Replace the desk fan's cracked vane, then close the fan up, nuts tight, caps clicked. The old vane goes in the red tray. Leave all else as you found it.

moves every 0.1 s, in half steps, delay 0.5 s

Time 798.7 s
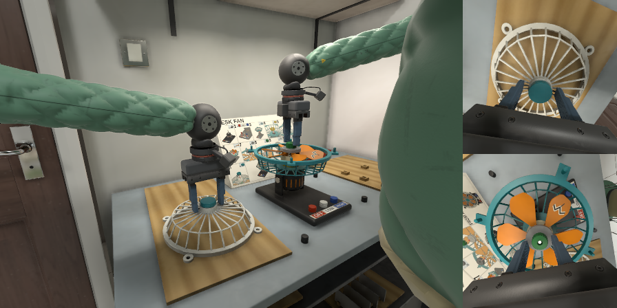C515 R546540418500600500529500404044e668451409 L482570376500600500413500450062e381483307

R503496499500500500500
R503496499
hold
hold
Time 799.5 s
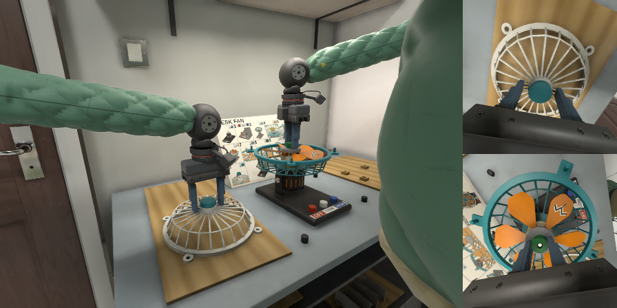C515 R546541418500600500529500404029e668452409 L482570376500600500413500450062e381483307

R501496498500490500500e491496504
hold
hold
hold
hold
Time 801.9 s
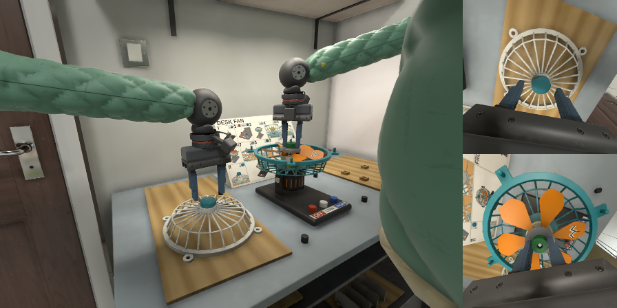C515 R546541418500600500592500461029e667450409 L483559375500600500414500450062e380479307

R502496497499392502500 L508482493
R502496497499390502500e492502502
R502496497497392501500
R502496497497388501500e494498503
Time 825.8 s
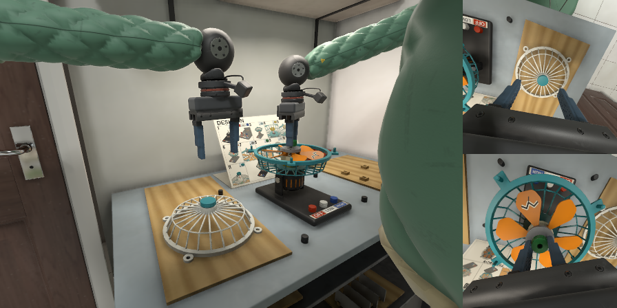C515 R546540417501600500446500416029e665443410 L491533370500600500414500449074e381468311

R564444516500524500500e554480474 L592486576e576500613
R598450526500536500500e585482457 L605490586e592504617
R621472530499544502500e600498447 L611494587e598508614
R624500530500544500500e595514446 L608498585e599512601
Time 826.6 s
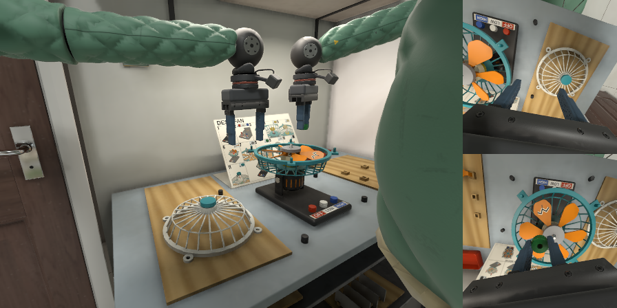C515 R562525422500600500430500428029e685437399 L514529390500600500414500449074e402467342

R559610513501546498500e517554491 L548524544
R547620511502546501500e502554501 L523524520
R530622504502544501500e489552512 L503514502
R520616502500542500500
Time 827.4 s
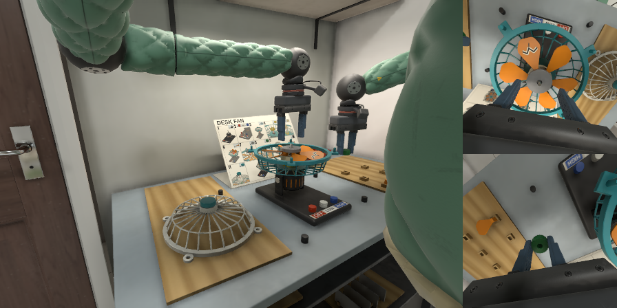C515 R599559433500600500401500488029e705454387 L546536418500600500414500449074e431471365

R498516499500502500500
R499514497
hold
hold
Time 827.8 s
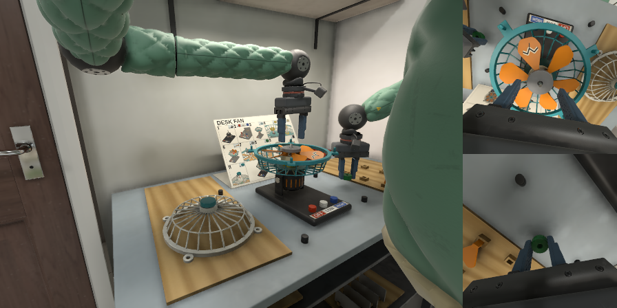C515 R602578433501600500400501509029e703461389 L546536417500600500414500449074e431471365

hold
hold
R497500498
L497498498
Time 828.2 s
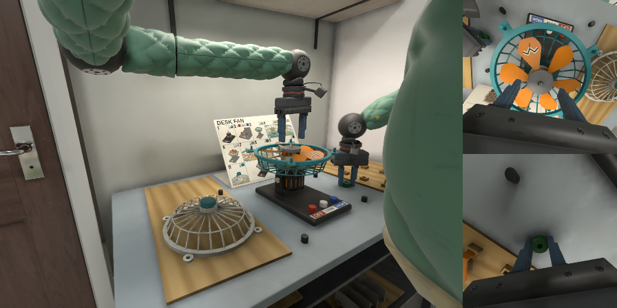C515 R602584433500600500401500512030e701464389 L546536417500600500414500449074e431471365

hold
R499500497
hold
hold
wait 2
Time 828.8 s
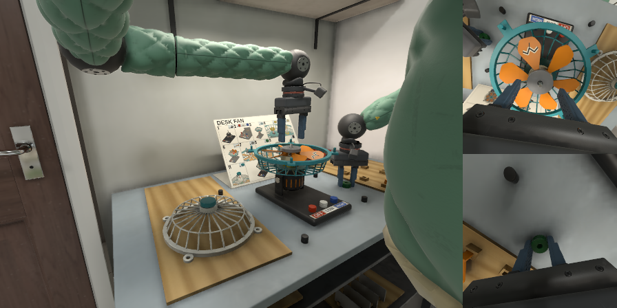C515 R602584433500600500401500512029e701464390 L546536418500600500414500449074e431472365

hold
R499500497500500500515
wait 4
L498496496
L498500496
L499510497
L500520496
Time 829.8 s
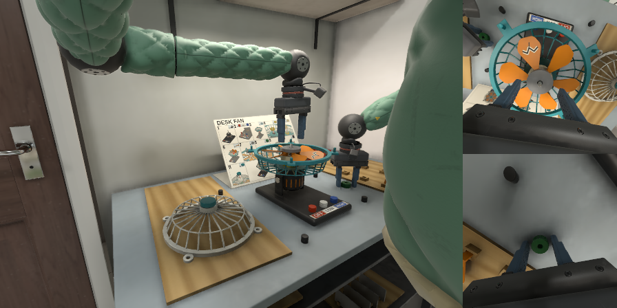C515 R602585433500600500401500512044e701464389 L546536418500600500414500449074e431472365

L500524496
L499524497
L498520496
L498514496
hold
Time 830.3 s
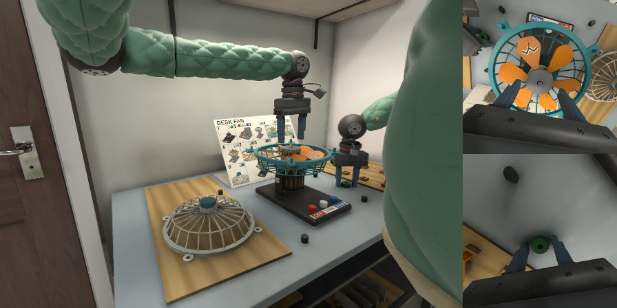C515 R602585433500600500401500512044e701464389 L546538417500600500414500449074e431473365

hold
L499496497500500500472
hold
hold
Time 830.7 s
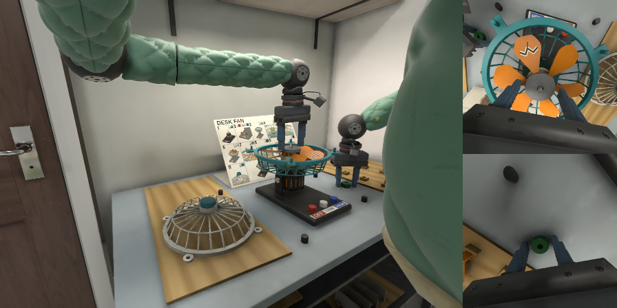C515 R602585433500600500401500512044e701464389 L546543417500600500414500449074e431476364

hold
hold
hold
hold
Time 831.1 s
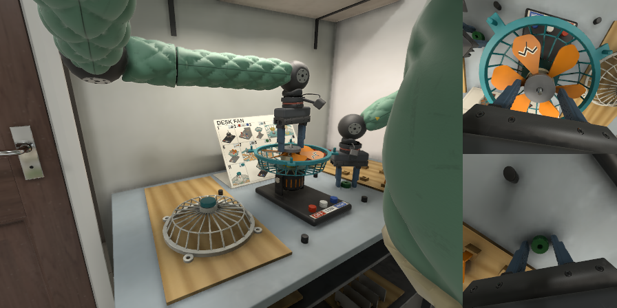C515 R602585433500600500401500512044e701464389 L546543417500600500414500449070e432476364

hold
R497496498
R495496497
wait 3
R499482497e492496507 L499486497
R499466497501502498500e494484506 L499476497
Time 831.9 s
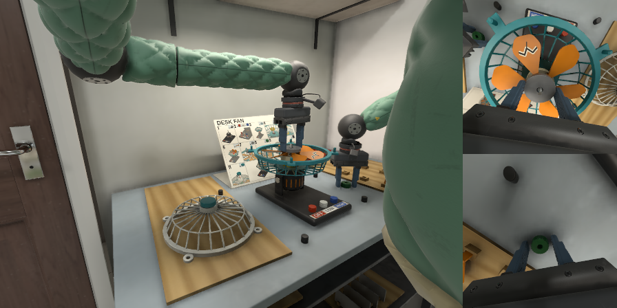C515 R602585433500600500401500512044e701464390 L546543417500600500414500449059e432476364

R499442497503514499500 L498466496
R498424496503530499500 L496462495
R493396496505556499500 L485448487
R487382490507576500500e515468490 L470442471
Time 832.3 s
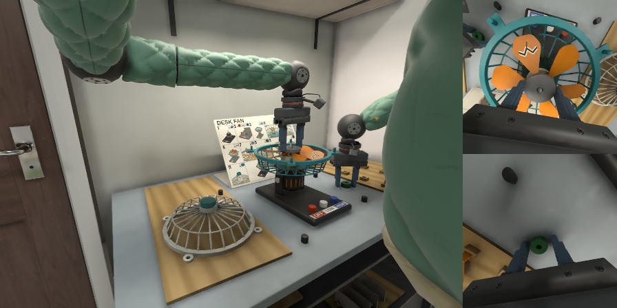C515 R601584433500600500401500512044e701464390 L546543417500600500414500449059e432476365

R477372484511588502500e509462492 L442444448
R467372477510592503516e501464498 L416456429e420476447
R452384468510592503500e488470509 L403472419e412488433
R441396459509590505500e474474522 L401484415e411492426
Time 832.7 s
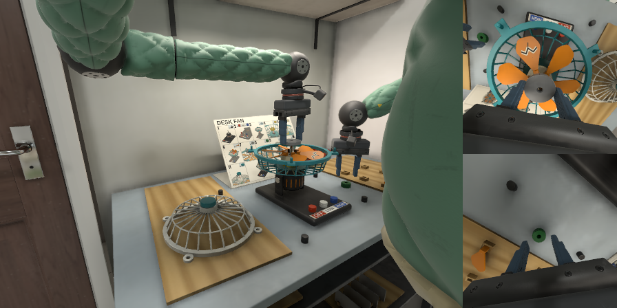C515 R601568433501600502406500534044e705458387 L545535416500600500414500449059e430472364

R431422451510584506500e458480533 L408496419
R423438446511584509500e449490540 L410502423
R416464442511580509500e439524550 L414508425
R413486438510578510500 L414512425
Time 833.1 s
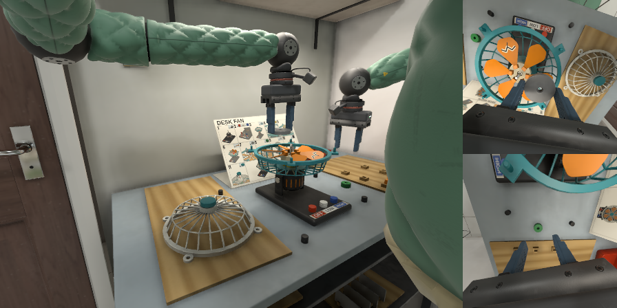C515 R594542429502600509447494585060e707449385 L529526403500600501414501449059e413466352

R415508439508574509500 L416514426
R425530445507560508500 L419524428
R444538461506540506500 L434522442
R472536477 L458522460
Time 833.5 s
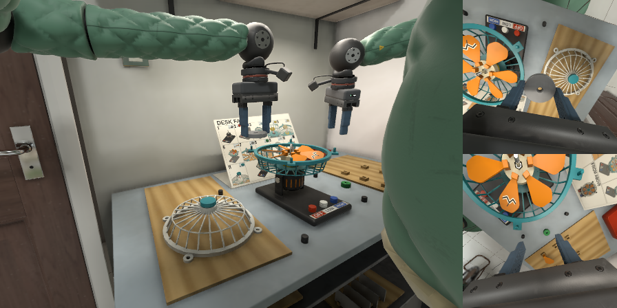C515 R581529419503599514499486599060e701446389 L513526389500600500414501449059e399466339

R493528492e482516511 L480514479
Re493504500 L495504493e498502496
R504502500 Le501498503
R503496499
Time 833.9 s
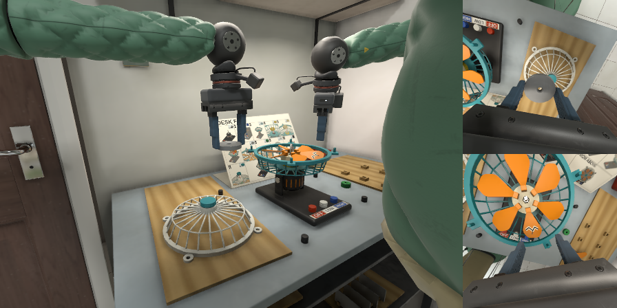C515 R563534407505598518548481586060e684455401 L494531372500600500414500449059e383467315

hold
hold
L501498498
L503498499
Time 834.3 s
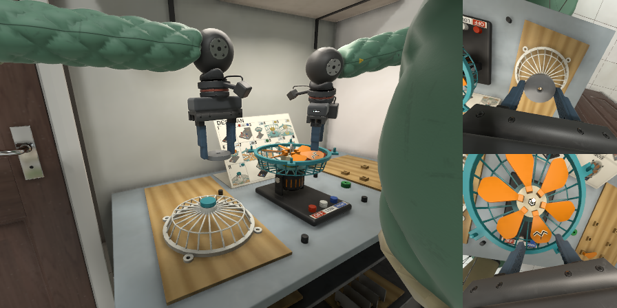C515 R562538406505598519549481585060e682457403 L491533370500600500414500449059e380468310

R503496499
hold
hold
hold
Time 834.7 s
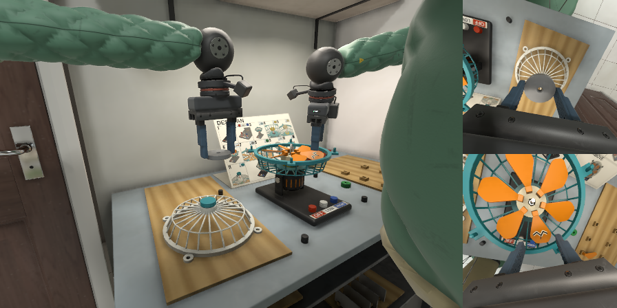C515 R562538406505598519549481585060e682456403 L491533370500600500414500449059e380468310

hold
hold
hold
R502512501
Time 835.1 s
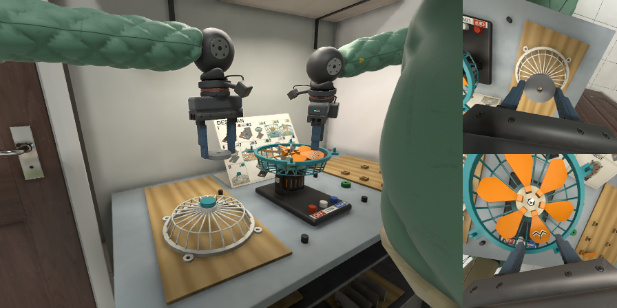C515 R562538406505598519549481585060e682456402 L491533370500600500414500449059e380468311

R502528504502500501500
R502536504
R504536505
R504534505
R502528504
R500514500
hold
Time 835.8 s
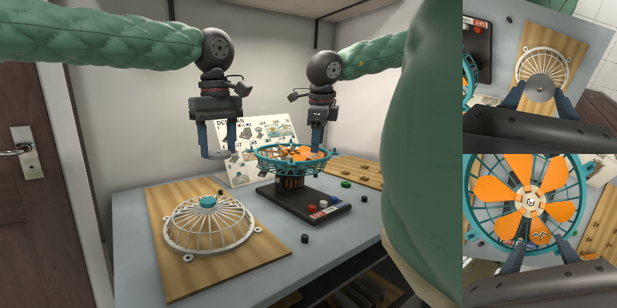C515 R562542407505598519549481585060e682459402 L491533370500600500414500449059e380468311

R501496498
R501498498500500500493
R501498498
hold
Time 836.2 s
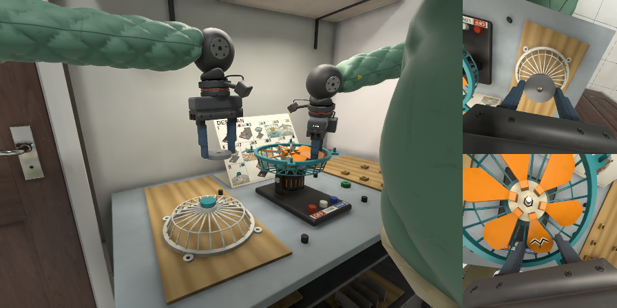C515 R563548408505598519549481585060e682462402 L491533370500600500414500449059e380468311

R501496498500500500493
hold
R501496498502500501493
hold
hold
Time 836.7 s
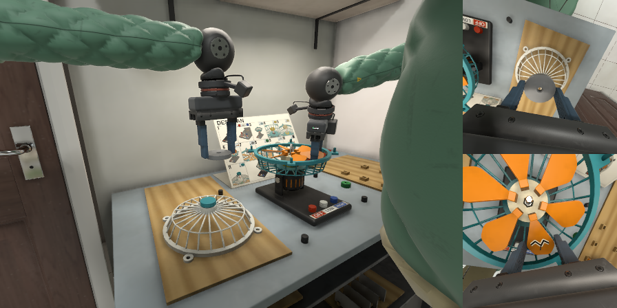C515 R563549408505598519549481585053e682462402 L491533370500600500414500449059e380468311

hold
hold
R501496498498500496500
R499492497497500494500
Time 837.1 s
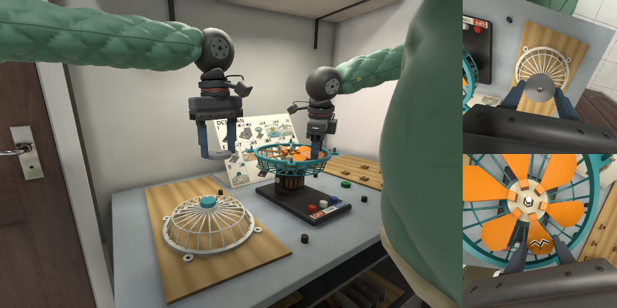C515 R563549409504598519549481585050e682462402 L491533370500600500414500449059e380468311

R499486497497500494500
R501482498e484488507
R501478498
R501474498
R503462499
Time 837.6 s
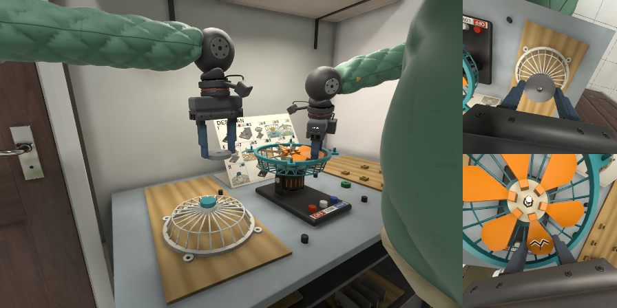C515 R563548408507598518549481585050e680462403 L491533370500600500414500449059e380468311

R507450504
R522432522498502503500
R540424544497502505500e548464472 Le502506504
R560444569497502505500
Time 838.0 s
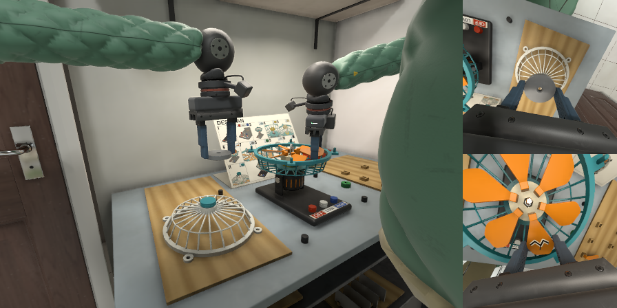C515 R563544409508598517549481585050e680459403 L491533370500600500414500449059e380468311

R572472592499502506500
R573504602499502506500
R567520608499502506500e532512477
R559532610499502506500e516516488
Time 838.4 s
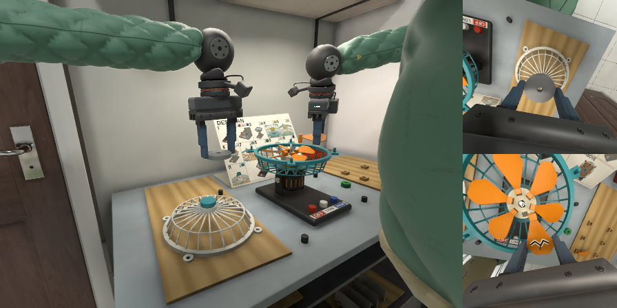C515 R567532414506598516550483585050e687453399 L491533370500600500414500449059e380468311

R552534611499502506500e501518498
R544538608499502506500e492518507
R543542610499502506500
R539544612501500505500
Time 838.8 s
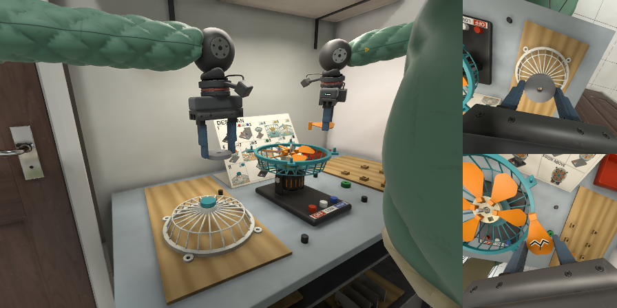C515 R582531435502599514552487585050e699453391 L491533370500600500414500449059e380468310

R534546614501500505500
R529546614499502506500
R528548615499502506500e444534537
R523548612501502505500e435536541
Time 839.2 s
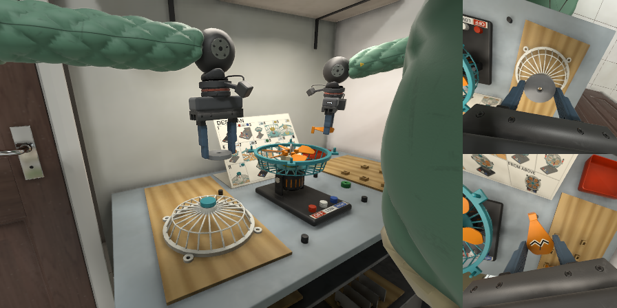C515 R591538457498599512553491584050e701455390 L491533370500600500414500449059e380468311

R519548615501502505500e424540544
R516550613499502506500e409544549
R513550609499502506500
R509550600500502504500
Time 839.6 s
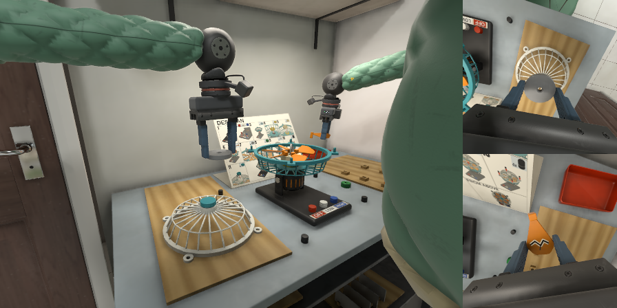C515 R599549482494599510554495584050e696461394 L491533370500600500414500449059e380468311

R507546585501502503500
R503536555
R499526522502500501500
R497510505
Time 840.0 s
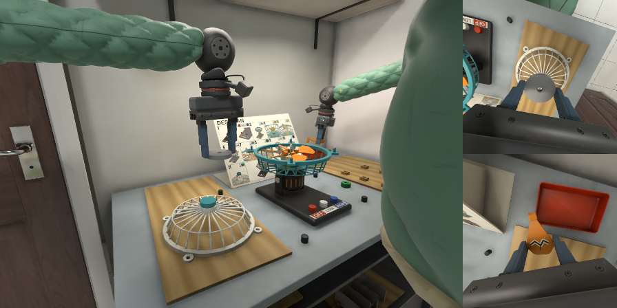C515 R604561510488599509556499583050e679470403 L491533370500600500414500449059e380468311

hold
hold
hold
hold
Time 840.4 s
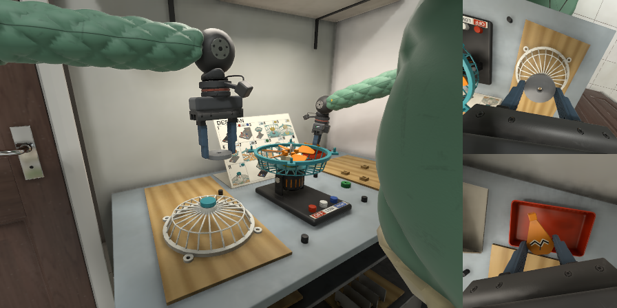C515 R606570523487599508556500583050e666477408 L491533370500600500414500449059e380468311

hold
R498496496
R498496496
hold
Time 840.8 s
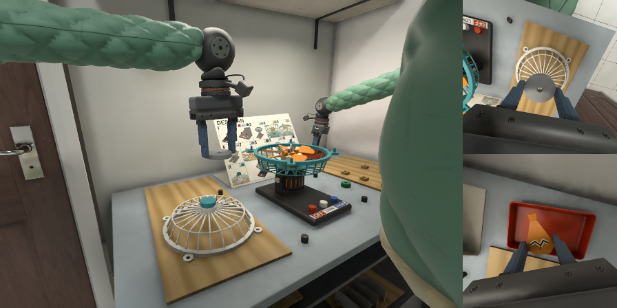C515 R605571523487599509556500583050e666477408 L491533370500600500414500449059e380468310

hold
R497504501
R498516503
R498530503
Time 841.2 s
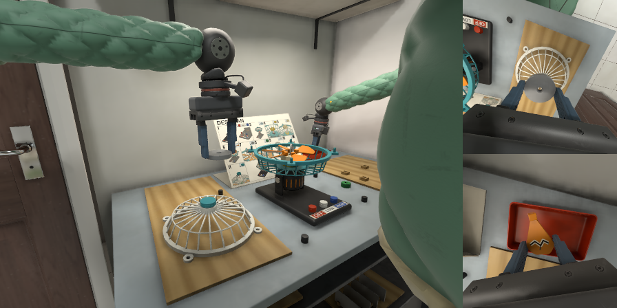C515 R605571523487599509556500583050e665478408 L491533370500600500414500449059e380468310

R499536502
R499532497
R500522496
R499516497
R499512497501498498510
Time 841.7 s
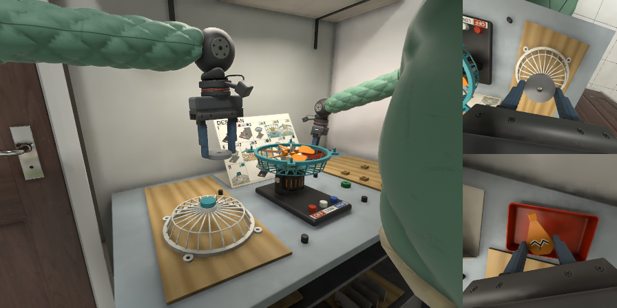C515 R605574524487599508556501583050e663480409 L491533370500600500414500449059e380468311

hold
R498498496500500500500
hold
hold
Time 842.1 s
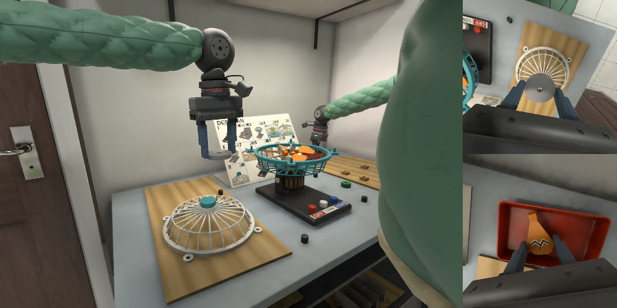C515 R605581524487599509556500583050e661483409 L491533370500600500414500449059e380468311

hold
hold
hold
R502494497
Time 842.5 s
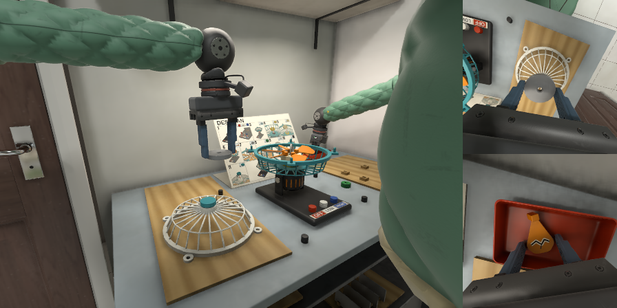C515 R605583524487599509556500583060e660484409 L491533370500600500414500449059e380468310

hold
hold
hold
R499480497
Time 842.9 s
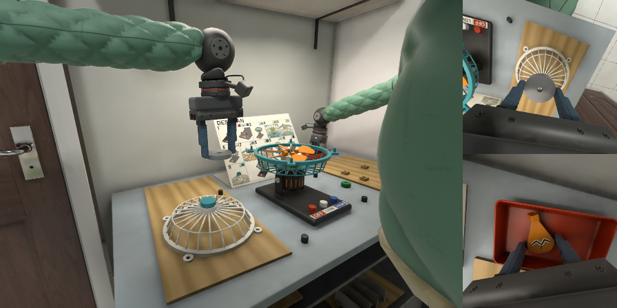C515 R605583524487599508556500583060e660484409 L491533370500600500414500449059e380468310

R500462496
R502444492
R507432481502496501500
R524436447504484498500
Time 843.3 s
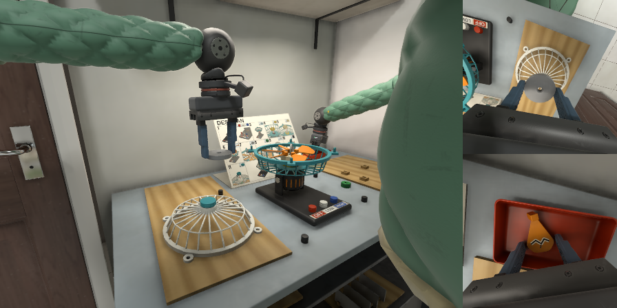C515 R605583524487599508556500583060e660484409 L491533370500600500414500449059e380468310

R540448410505472496500
R552464382507462495500e611468448
R552476373507456495500e606472441
R554484370506456494500
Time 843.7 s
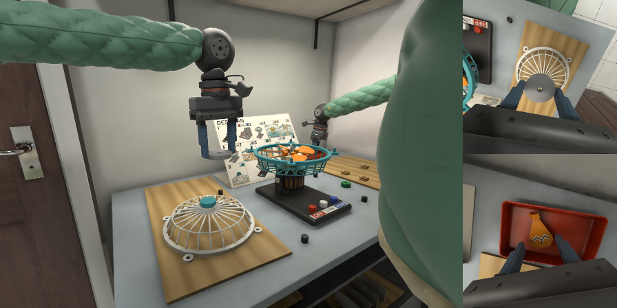C515 R605575523487599509556500583060e666479408 L491533370500600500414500449059e380468311

R553490371506456494500
R555496368507454492500
R554498370507456492500
R554500370505456491500e572490426
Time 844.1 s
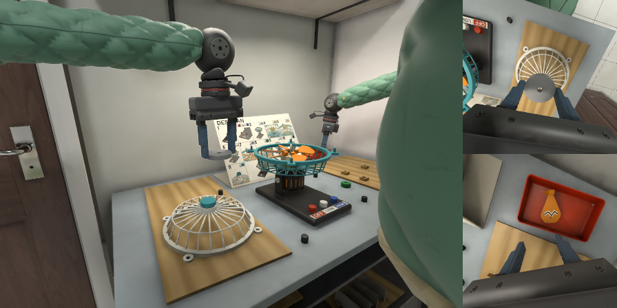C515 R614565504488599511536494593060e692470395 L491533370500600500414500449059e380468310

R554502370504456493500e566488425
R551504370504456493500e564488421
R552508373505456491500
R548514380505462491500
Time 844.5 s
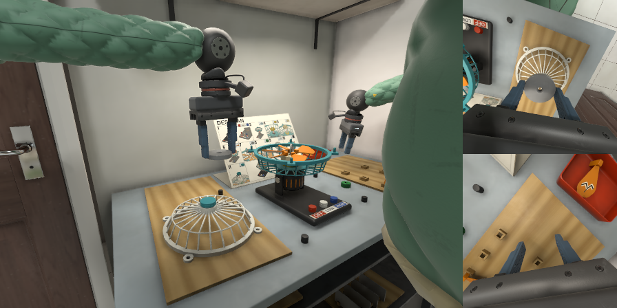C515 R624564480489599513507488599060e709467382 L491533370500600500414500449059e380468310

R544520396503470495500
R527524433501482498500
R511524469
R502516489
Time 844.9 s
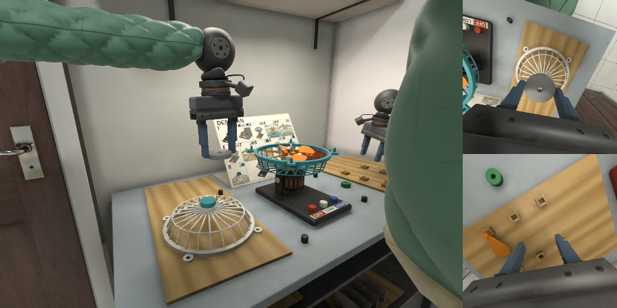C515 R638565450490598515471483594060e730463358 L491533370500600500414500449059e380468310

hold
hold
hold
hold
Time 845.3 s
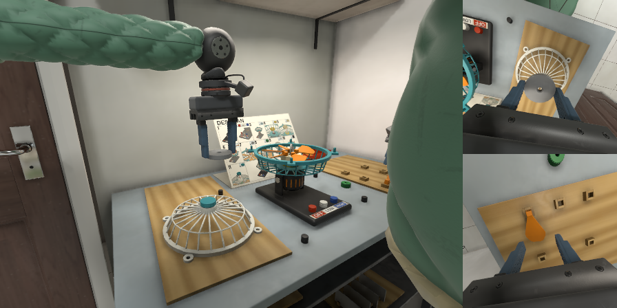C515 R645569432491598516454482587060e737463347 L491533370500600500414500449059e380468310

hold
hold
hold
hold
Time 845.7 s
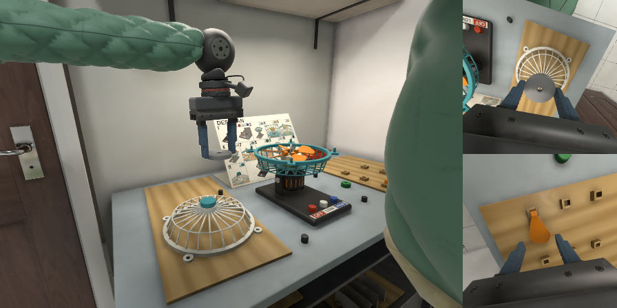C515 R646572431491598515453482587060e737464347 L491533370500600500414500449059e380468310

hold
R497498498
hold
hold
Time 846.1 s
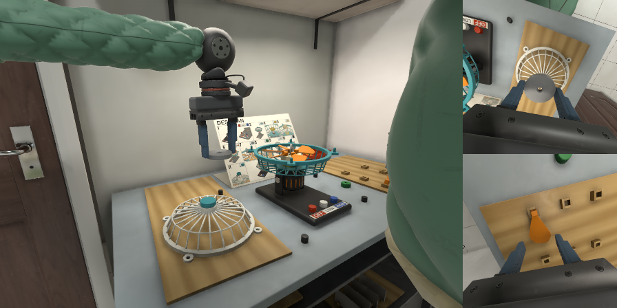C515 R646571431491598515453482587060e737464347 L491533370500600500414500449059e380468310

hold
R497508498501498498500
R495522501
R495530501
R495528501501500498500
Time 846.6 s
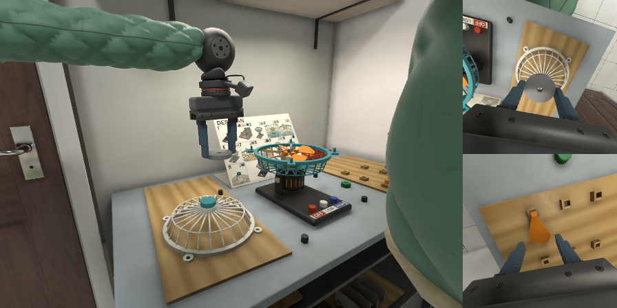C515 R645572431491598515453482587060e737464347 L491533370500600500414500449059e380468310

R496524502
R497520501
R498510499
hold
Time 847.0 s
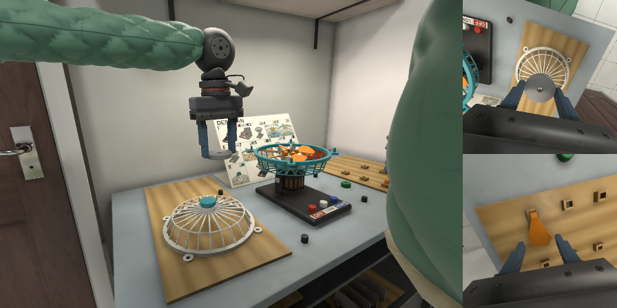C515 R645576432491598515453483586060e735465350 L491533370500600500414500449059e380468310

R498498499500500500493
hold
hold
R498498499502500501493
